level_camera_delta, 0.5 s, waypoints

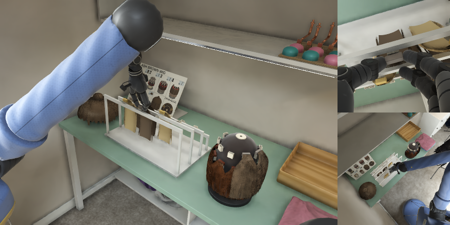R -100 572 1131, 13 96 24, -54 -13 83, 22, tips 0 -23 176, 15 24 178, -15 20 177. Base. Camera 850, 2 47 88, 100 -5 0

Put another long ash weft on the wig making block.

R499489500500500500483t500506499i500493498m500496500 B500500500
